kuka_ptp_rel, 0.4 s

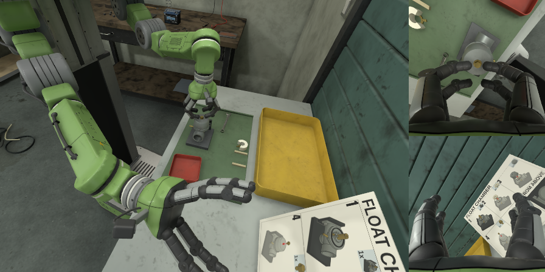R joints 25 -32 92 27 121 -31 39, 671 -357 293, 99 -1 11, 9 -59 -80, 126, tips 18 -74 147, 18 74 147, -18 74 147, -18 -74 147. L joints -23 -30 87 50 128 137 -170, 432 50 118, 0 0 -100, -78 -62 0, 17, tips 18 16 130, 18 -16 131, -18 -16 130, -18 16 130. Torso joints 735. Base. Camera 657 -460 591, -26 64 -72, 90 43 7

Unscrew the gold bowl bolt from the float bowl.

L: PTP_REL {A1 -0.12, A2 0.25, A3 -0.49, A4 0.34, A5 -0.28, A6 0.40, A7 2.48}
L: GRIP(5.9)
L: SET_thumb({thumb_x 0.0, thumb_y -5.1, thumb_z 0.1})
L: SET_index({index_x 0.0, index_y 6.4, index_z -0.4})
L: SET_middle({middle_x 0.0, middle_y 6.1, middle_z -0.1})
L: SET_ring({ring_x 0.0, ring_y -5.2, ring_z -0.1})
